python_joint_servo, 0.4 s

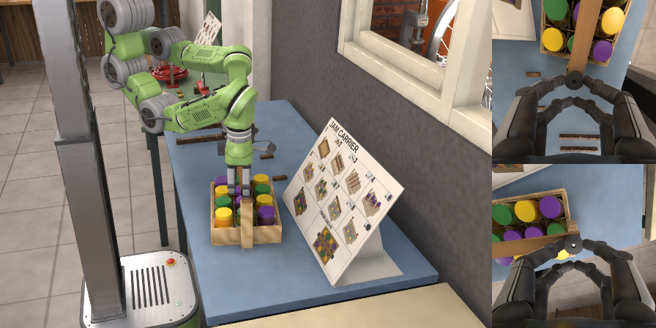R joints 54 -13 56 75 105 165 157, 309 -516 182, 0 0 -100, -29 -96 0, 23, tips 18 -19 147, 18 19 146, -18 6 143, -18 -7 143. L joints -56 15 67 15 139 120 -165, 374 -236 183, 0 0 -100, -100 0 0, 23, tips 19 19 147, 18 -19 146, -18 -7 142, -18 6 142. Torso joints 799. Base. Camera 72 -1545 841, 21 85 -48, 97 -24 -1
right.servo_j([0.948, -0.220, 0.972, 1.312, 1.827, 2.882, 2.741])
right.gripper.move(0.023)
right.move_thumb(0.018, -0.019, 0.147)
right.move_index(0.018, 0.019, 0.146)
right.move_middle(-0.018, 0.006, 0.143)
right.move_ring(-0.018, -0.007, 0.143)
left.servo_j([-0.977, 0.259, 1.167, 0.268, 2.425, 2.093, -2.878])
left.gripper.move(0.023)
left.move_thumb(0.019, 0.019, 0.147)
left.move_index(0.018, -0.019, 0.146)
left.move_middle(-0.018, -0.007, 0.142)
left.move_ring(-0.018, 0.006, 0.142)
torso.move(0.799)
base.move(0.000, 0.000, 0.000)

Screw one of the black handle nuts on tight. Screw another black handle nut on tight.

right.servo_j([0.957, -0.227, 1.016, 1.253, 1.900, 2.803, 2.488])
right.gripper.move(0.030)
right.move_thumb(0.018, -0.024, 0.147)
right.move_index(0.018, 0.025, 0.146)
right.move_middle(-0.018, 0.013, 0.143)
right.move_ring(-0.018, -0.013, 0.143)
left.servo_j([-0.986, 0.253, 1.136, 0.326, 2.405, 2.130, -2.585])
left.gripper.move(0.030)
left.move_thumb(0.019, 0.025, 0.147)
left.move_index(0.018, -0.024, 0.147)
left.move_middle(-0.018, -0.013, 0.143)
left.move_ring(-0.018, 0.012, 0.143)
